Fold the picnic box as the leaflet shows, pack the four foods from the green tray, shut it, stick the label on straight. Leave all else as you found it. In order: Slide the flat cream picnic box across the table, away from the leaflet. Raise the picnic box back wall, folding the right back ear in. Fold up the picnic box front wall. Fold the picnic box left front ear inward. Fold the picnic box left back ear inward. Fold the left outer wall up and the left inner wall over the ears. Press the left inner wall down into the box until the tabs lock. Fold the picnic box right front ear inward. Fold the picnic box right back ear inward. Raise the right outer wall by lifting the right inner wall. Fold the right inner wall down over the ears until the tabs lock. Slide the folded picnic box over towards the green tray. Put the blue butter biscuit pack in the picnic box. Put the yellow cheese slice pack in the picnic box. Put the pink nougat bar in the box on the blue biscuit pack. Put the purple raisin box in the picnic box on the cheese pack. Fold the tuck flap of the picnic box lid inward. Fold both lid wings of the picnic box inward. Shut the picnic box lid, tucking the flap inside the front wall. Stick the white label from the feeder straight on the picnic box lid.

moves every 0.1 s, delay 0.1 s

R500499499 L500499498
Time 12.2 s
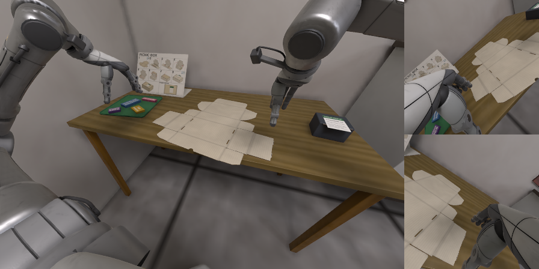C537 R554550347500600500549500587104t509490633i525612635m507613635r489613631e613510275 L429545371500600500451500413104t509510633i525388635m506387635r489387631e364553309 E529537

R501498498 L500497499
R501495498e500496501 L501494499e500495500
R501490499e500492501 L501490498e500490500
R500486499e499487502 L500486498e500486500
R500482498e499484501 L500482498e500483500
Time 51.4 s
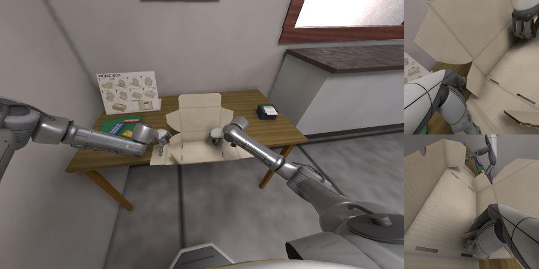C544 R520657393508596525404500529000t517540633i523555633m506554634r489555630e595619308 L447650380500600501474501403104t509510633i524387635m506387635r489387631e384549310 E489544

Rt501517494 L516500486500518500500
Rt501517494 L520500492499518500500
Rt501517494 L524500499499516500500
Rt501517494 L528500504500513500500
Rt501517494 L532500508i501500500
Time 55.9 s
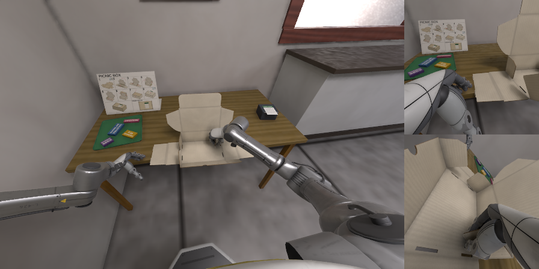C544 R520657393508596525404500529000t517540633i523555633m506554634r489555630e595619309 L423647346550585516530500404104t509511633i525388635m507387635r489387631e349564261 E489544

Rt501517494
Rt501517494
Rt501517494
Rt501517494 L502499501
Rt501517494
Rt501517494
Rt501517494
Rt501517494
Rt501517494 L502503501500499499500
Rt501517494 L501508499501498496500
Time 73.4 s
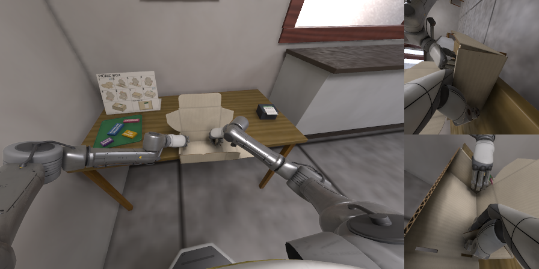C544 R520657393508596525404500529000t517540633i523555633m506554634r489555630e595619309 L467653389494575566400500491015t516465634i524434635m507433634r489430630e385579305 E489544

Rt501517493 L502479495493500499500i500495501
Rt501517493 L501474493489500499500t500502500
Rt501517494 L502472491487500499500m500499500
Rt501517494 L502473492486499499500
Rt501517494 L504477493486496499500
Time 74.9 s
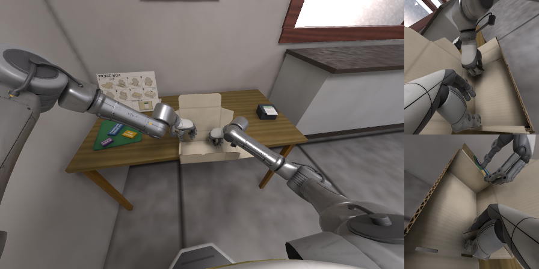C544 R520657393508596525404500530000t517540633i523554633m506554633r489555630e595619308 L479634382489599507416494446039t514477634i524422636m507422635r488421631e409529320 E489544

Rt501517494 L512504502491486500500e527495506
Rt501517494 L510512501493488500500e518507506
Rt501517494 L507522500495492499500e509519506
Rt501517494 L503532501497496499500e502531506
Rt501517494 L501538500499498500500e500537506
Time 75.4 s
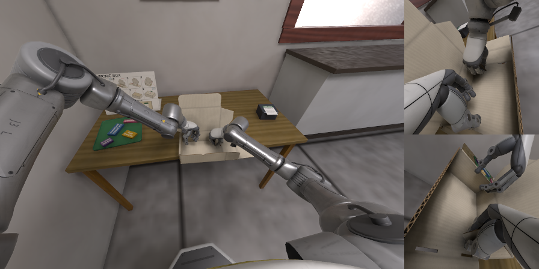C544 R520657393508596525404500529000t517540633i523555633m506554633r489555630e594619308 L484641381490599491429487431039t514477634i524422636m507422635r488421631e421529323 E489544

Rt501517494 L500536501e498536504
Rt501517494 L500531500e497532502
Rt501517494 L500524500e498526501
Rt501517494 L500516501e498518501
Rt501517494 L499513500
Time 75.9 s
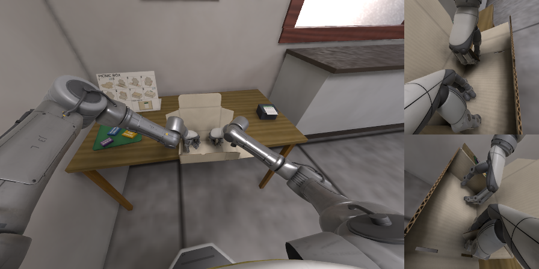C544 R520657393508596525404500530000t517540633i523555633m506554633r489555630e595619308 L484656382491599491430487430038t514477634i524424635m507422635r488421631e420545325 E489544

Rt501517494 L498513499i501496501
Rt501517494 Li501494501m500497501
Rt501517494 L497513498i501493502
Rt501517494 Li501492502m500496502
Rt501517494 Li501490503m500495503
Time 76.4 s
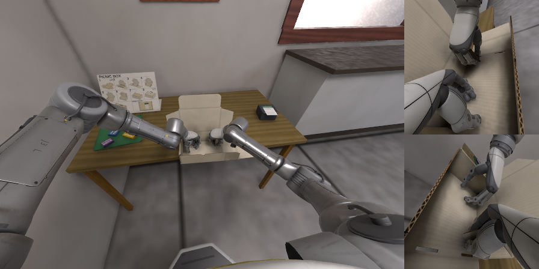C544 R520658393508596525404500530000t517540633i523555633m506554634r489555630e594619309 L484658383492599492430489430036t514477634i524426634m507424634r488421631e419549326 E489544

Rt501510496i500496498m500499499 Lm500494503
R504515500t500502500i500499500m500499500 Li501488503
R504513500t500499500i500501500m500501500r500501500 Li501487503m499493503
R504509500
R503506500t500499500m500502500r500502500 Li501486503m499492503
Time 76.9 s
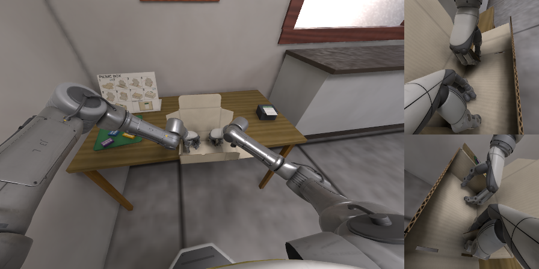C544 R520658393508596525404500529000t517539633i523556633m506555634r489556630e594619309 L484658383492599492430489430036t514477634i524426634m506424634r489421631e418549326 E489544

R503502500t500499500i500501501m500502500r500502500 Li501484503m500492503
R503498500t499496500i500505501m500504500r500504500 Li502483503m500491503
R502492500t499491500i501511501m500512501r500510501 L497513497i502482502
R502483499t499496500i501506501m500507501r500507501 Li501480502m500490503
R503473497t499495500i501506501m500507501r500508501 Li501479502
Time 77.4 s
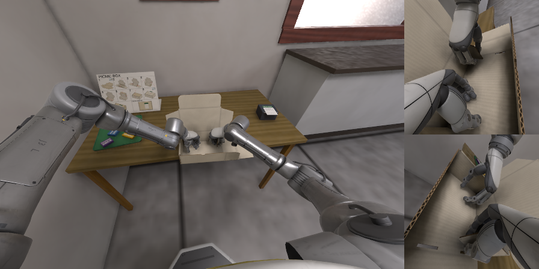C544 R521655392509597524404501530017t515531634i524564634m506564634r489564631e595618309 L484657382492599492430489430036t514477634i525427635m506424635r488421631e418549325 E489544

R504467497t499493500i501507501m500507501r500508500 Li501478502m500489503
R505465497t498489500i501510501m500511501r500511500 Li501478502
R505466496500501501500t498491500i500511500m501512500r500511500 Li501477502
R506471493500503503500i500509500m501509500r500509500 Li501476502m501489504
R508478490501506506500t500502500i500502500m500501500r500501500
